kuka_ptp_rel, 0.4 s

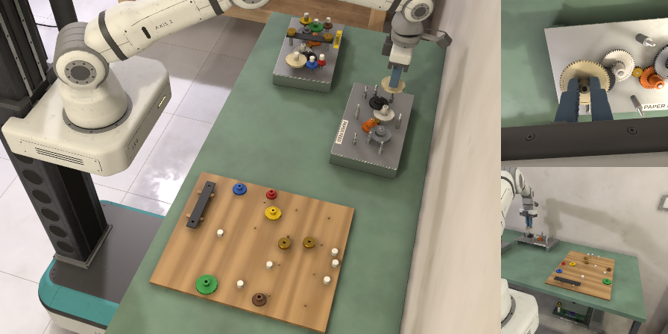R joints -25 61 48 0 71 25, 723 308 969, 0 0 -100, -1 -100 0, 12. Torso joints 545. Base. Camera 714 -822 1893, -20 62 -76, 95 31 0

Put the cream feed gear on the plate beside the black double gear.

PTP_REL {A1 -0.14, A2 0.97, A3 -1.33, A4 -0.01, A5 0.38, A6 0.15}
GRIP(0.3)
